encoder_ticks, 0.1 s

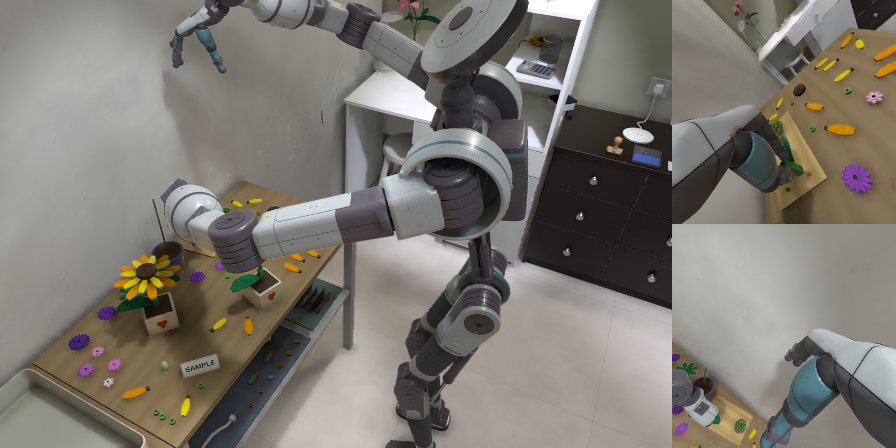R joints 111 35 -71 87 -112 90 -132, 805 -133 632, 0 0 -100, 100 0 0, 119, tips 21 -14 152, 30 130 154, 6 130 155. L joints 86 22 -96 62 113 -45 -74, 810 -17 105, 20 -1 -98, 9 100 1, 1, tips 22 -42 153, 24 -74 155, 9 -54 89. Torso joints 544. Base. Camera -27 1146 1271, 24 -73 -64, -95 -31 0
3314,2452,1235,3042,768,3073,547,119,21,-14,152,30,130,154,6,130,155,3026,2295,960,2755,3337,1532,1211,1,22,-42,153,24,-74,155,9,-54,89,544,0,0,2048

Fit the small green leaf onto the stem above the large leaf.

3314,2452,1235,3042,768,3073,547,119,21,-14,152,30,130,154,6,130,155,3027,2295,961,2754,3339,1528,1211,0,21,-44,153,24,-71,155,9,-54,89,545,0,0,2048
